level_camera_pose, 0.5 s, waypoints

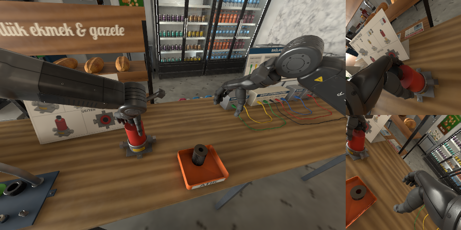R 208 255 356, 0 100 0, -54 0 84, 75, tips 15 2 125, 21 92 125, 4 92 126, -13 92 122, -28 94 108. L -158 360 350, 0 100 0, 65 0 -76, 84, tips 16 3 125, 21 -96 125, 4 -96 125, -13 -96 122, -28 -97 106. Base. Camera 499, 1 64 77, 100 -2 0
R552564339500600500446500584075t500500500i500500500m500500500r500500500l500500500 L461590337500600500565500424084t500500500i500500500m500500500r500500500l500500500 B500500500

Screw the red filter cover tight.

R552564339500600500446500584076t500499500 L461590338500600500598501522084i501500500
